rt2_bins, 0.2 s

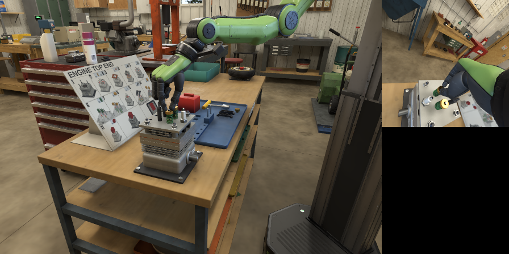R 711 -110 1019, 7 -3 -100, 99 14 6, 0, tips 16 36 125, 16 57 126, 6 43 74, -10 40 66. Base. Camera 917 481 1240, -38 -83 -42, -91 42 -1

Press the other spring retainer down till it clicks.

0 126 128 135 128 129 128 255 128 129 128 128 128 128 128 128 128 128 128 128 128 128 128
